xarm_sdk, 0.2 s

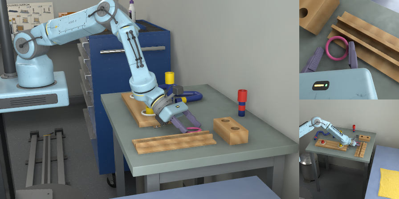R 500 -630 21, 47 -67 -57, -77 -62 11, 70. Base. Camera 141 -1644 461, 23 92 -30, 97 -25 -3
arm.set_servo_cartesian([499.5, -629.7, 21.4, 169.5, -54.3, -42.6])
arm.set_gripper_position(824)
base.move(0.0, 0.0, 0.0)

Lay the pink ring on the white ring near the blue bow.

arm.set_servo_cartesian([500.9, -629.3, 19.7, 169.4, -54.2, -42.7])
arm.set_gripper_position(685)
base.move(0.0, -0.2, 0.0)
